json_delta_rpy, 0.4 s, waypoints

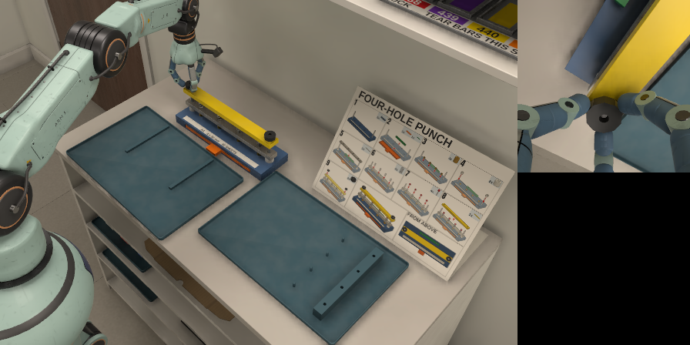R 655 243 130, 1 -1 -100, -100 -9 -1, 29, tips 0 -22 147, 20 11 147, -19 11 147. Base. Camera -128 -815 1125, 49 48 -73, 70 -71 0

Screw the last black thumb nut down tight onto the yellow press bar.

{"arm": {"position": {"x": 0.2, "y": -0.1, "z": -0.4}, "rotation": {"roll": 0.0, "pitch": 0.0, "yaw": -0.3}, "grip": 0.07, "thumb": {"thumb_x": 0.0, "thumb_y": 18.2, "thumb_z": -8.4}, "index": {"index_x": -21.6, "index_y": -12.3, "index_z": -11.8}, "middle": {"middle_x": 22.2, "middle_y": -12.6, "middle_z": -13.0}}, "base": {"forward": 0.2, "left": 0.0, "turn_left": 0.0}}
